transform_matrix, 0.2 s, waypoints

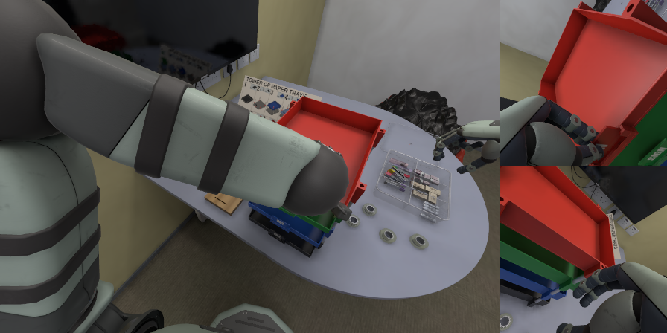R 479 -351 412, 0 0 -100, 77 64 0, 30, tips 13 18 105, 20 61 105, 5 61 105, -9 34 55. L 417 -31 356, 14 19 -97, -95 29 -8, 0, tips 13 -32 105, 21 -42 105, 6 -44 105, -8 -37 46. Base. Camera 130 12 707, 65 13 -75, 19 -98 0
right matrix: -0.641 0.768 -0.003 0.479 0.768 0.641 0.002 -0.351 0.003 0.000 -1.000 0.412; gripper: 0.030; thumb: 0.013 0.018 0.105; index: 0.020 0.061 0.105; middle: 0.005 0.061 0.105; ring: -0.009 0.034 0.055
left matrix: -0.265 -0.954 0.137 0.417 -0.938 0.288 0.191 -0.031 -0.221 -0.078 -0.972 0.356; gripper: 0.000; thumb: 0.013 -0.032 0.105; index: 0.021 -0.042 0.105; middle: 0.006 -0.044 0.105; ring: -0.008 -0.037 0.046
base: 0.000 0.000 0.000

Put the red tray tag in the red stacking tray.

right matrix: -0.641 0.768 -0.003 0.479 0.768 0.641 0.001 -0.350 0.002 -0.002 -1.000 0.412; index: 0.020 0.060 0.104; ring: -0.009 0.034 0.056
left matrix: -0.265 -0.955 0.136 0.418 -0.939 0.288 0.191 -0.030 -0.221 -0.077 -0.972 0.356; thumb: 0.014 -0.036 0.104; index: 0.020 -0.040 0.105; middle: 0.006 -0.042 0.104
